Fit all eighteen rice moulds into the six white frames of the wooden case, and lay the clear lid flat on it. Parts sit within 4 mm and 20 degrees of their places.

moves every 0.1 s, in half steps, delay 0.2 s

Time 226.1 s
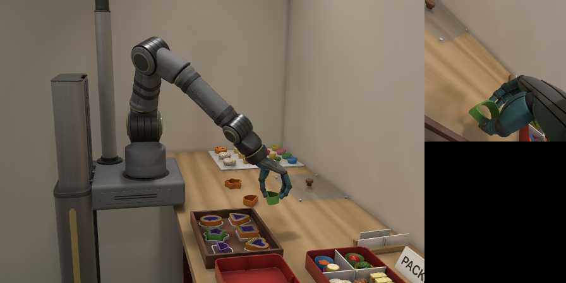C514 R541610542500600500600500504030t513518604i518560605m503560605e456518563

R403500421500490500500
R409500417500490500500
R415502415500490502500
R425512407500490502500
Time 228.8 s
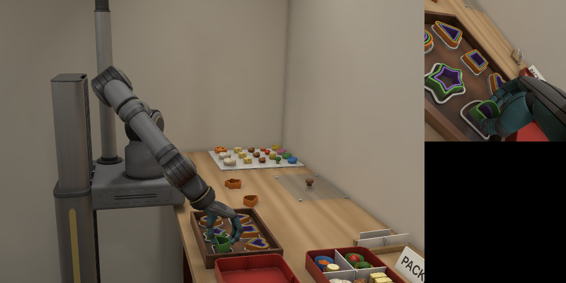C514 R509626506501600498598499518030t513518604i518560605m504560605e436536544

R502512502
R502510500
R502508500
hold
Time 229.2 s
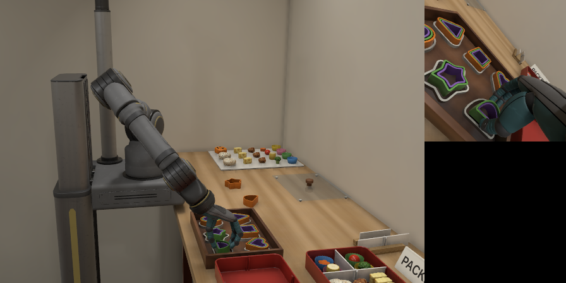C514 R509629507501600499598499519030t513518604i518560605m504560605e436537543

hold
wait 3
R502500504
hold
hold
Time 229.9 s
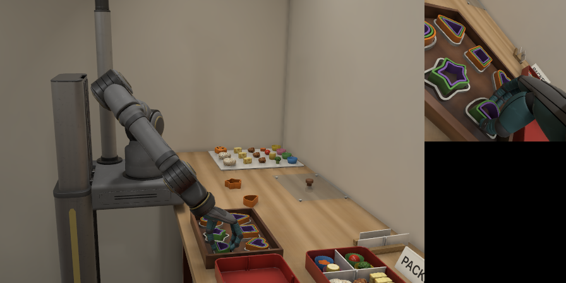C514 R509630506501600498598499518030t513518604i518560605m504560605e436538543

hold
Rt501505500i499497500
Rt500502500i500499500m500499500
Rt500499500i500501500m500501500
hold
Rt500498500i500502500m500502500
Rt500498500i500503500m500503500
Rt500495500i500506500m500506500
Rt500495500i500507500m500506500
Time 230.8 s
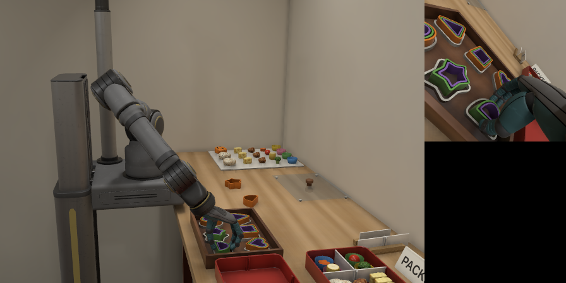C514 R509630507501600498598499518033t513516604i518561605m504561605e436538543

Rt500496500i500505500m500505500
hold
hold
Rt500499500
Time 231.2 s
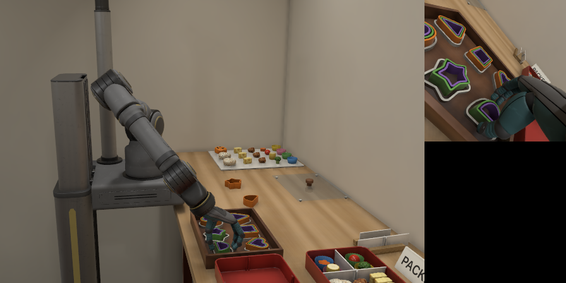C514 R509630507501600498598499518044t513511604i518568605m504568605e436538543

hold
R502488502
R502474502
R502452508500498500500
R504434516500496500500
R505428546500484500500
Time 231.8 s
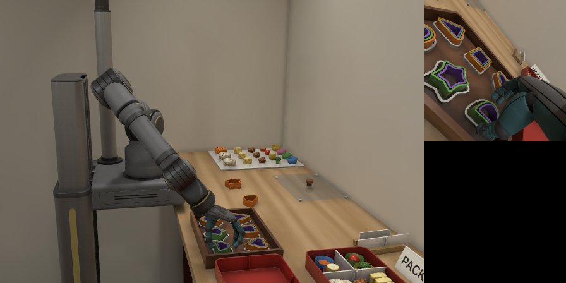C514 R509628507501600499598499519046t513510604i518569605m504569605e436537544

R509432580500472500500
R513454606500462500500
R517476618502458502500
R523492616502456502500
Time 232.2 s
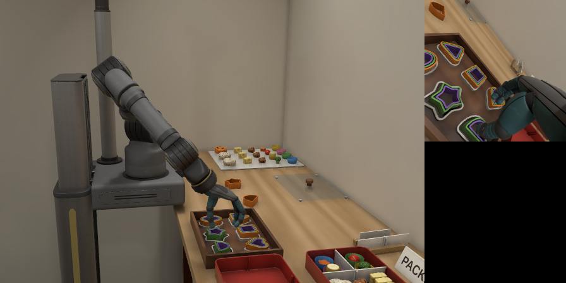C514 R510614517502600498595499530046t513510604i518569605m504569605e435527552

R529498610502454502500
R539500600500454500500
R549500595502454500500
R557500593502456500500
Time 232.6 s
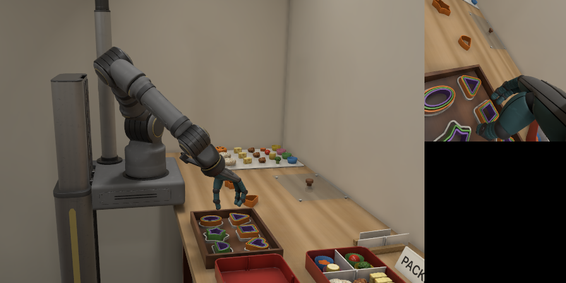C514 R514613538501600499583500555046t513510604i518569605m504569605e437524555

R561500595502456500500
R561500603500456500500
R559500609500456500500
R553500617500458500500
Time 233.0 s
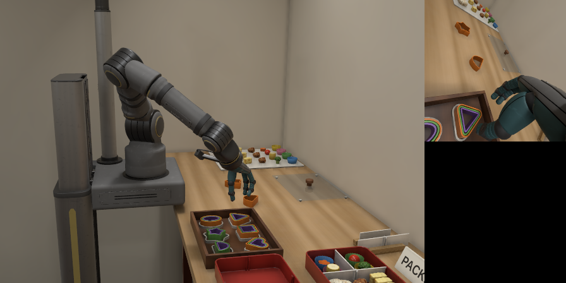C514 R523613553501600500567500574046t513510604i518569605m504569605e444525552

R547498621500460500500
R537498624500462500500
R528500626500464500500
R518500626502466500500
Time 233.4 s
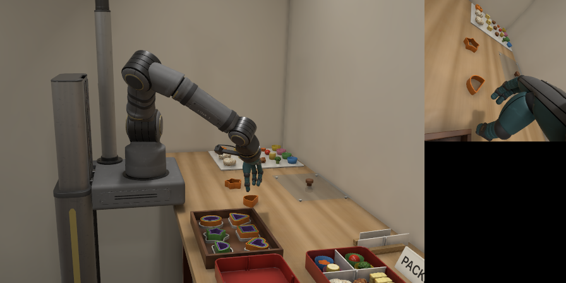C514 R534613577501600499541500591046t513510604i518569605m504569605e460526552

R510500628502466500500
R496500628500466500500
R486500628500466500500
R473500624500466500500
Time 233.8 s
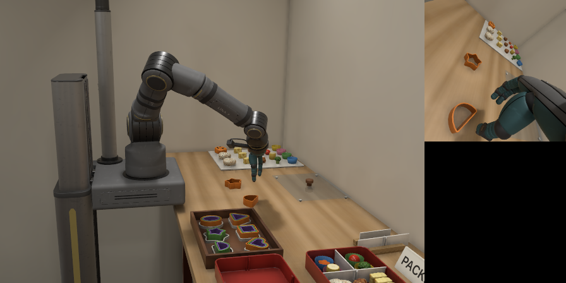C514 R537613597501600500522500597046t513510604i518569605m504569605e468527554

R461500620502466502500
R447508613500466500500
R439520605500468500500
R445538581500474500500
